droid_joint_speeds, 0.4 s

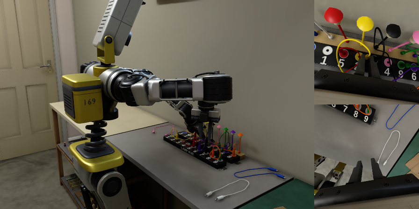R joints 110 66 -117 125 91 -79 21, 353 -262 197, 0 0 -100, 58 -81 0, 25. L joints 82 3 -120 68 52 -51 91, 586 8 56, 58 0 -82, 1 -100 0, 10. Torso joints 472. Base. Camera -415 -1078 643, 53 81 -27, 84 -55 -1

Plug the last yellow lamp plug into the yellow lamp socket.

[0.00, 0.00, 0.00, 0.00, 0.00, 0.00, 0.00, 0.77, 0.01, 0.13, -0.01, 0.10, -0.05, 0.03, 0.00, 1.00, 0.000, 0.000, 0.000, 0.000]
